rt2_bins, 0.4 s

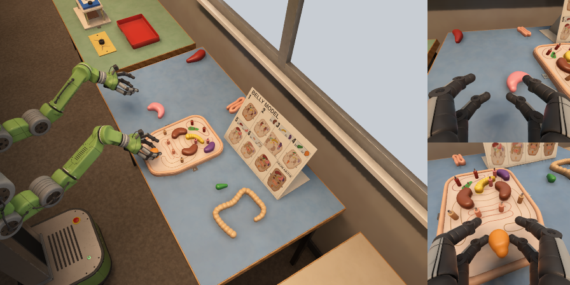R 659 -81 69, 74 -21 -64, -27 -96 0, 58, tips 18 -37 147, 18 37 147, -18 25 147, -18 -25 148. L 705 292 139, 79 -15 -59, -19 -98 -1, 82, tips 18 49 147, 18 -49 147, -18 -23 147, -18 22 147. Base. Camera 445 -1014 1316, 30 53 -79, 87 -49 0

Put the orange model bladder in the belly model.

0 127 129 121 129 127 130 139 128 128 128 128 128 128 128 128 128 128 128 128 128 128 128 128 128 128 89 128 128 128 128 128 128 128 128 128 128 128 128 128 128 128
